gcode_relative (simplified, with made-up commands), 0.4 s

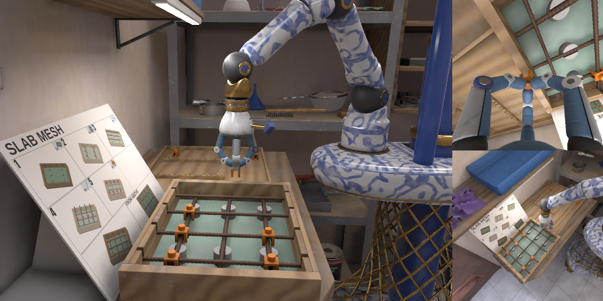R 470 270 107, 1 -1 -100, 85 52 0, 8, tips 0 -12 132, 11 7 132, -10 6 132. Base. Camera 453 1146 390, 5 -96 -26, -100 -5 1

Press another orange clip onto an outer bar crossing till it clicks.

G91 G1 X-49.6 Y100.2 Z-4.9 A0.2 B0.0 C0.7 S7.4
